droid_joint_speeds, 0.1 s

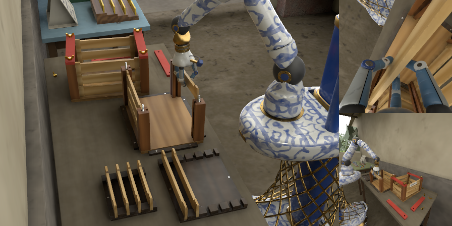R joints 44 28 -2 109 3 50 -48, 351 -282 959, -7 11 -99, 100 1 -7, 4, tips 0 -14 146, 5 6 142, -5 6 142. Torso joints 580. Base. Camera 819 1201 1953, -21 -78 -59, -97 26 0

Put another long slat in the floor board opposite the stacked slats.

[0.01, 0.41, 0.02, 0.05, 0.03, -0.46, -0.03, 1.00, 0.000, 0.000, 0.000, 0.000, 0.000, 0.000, 0.000, 0.000, 0.000, 0.001, 0.000, 0.000, 0.00]
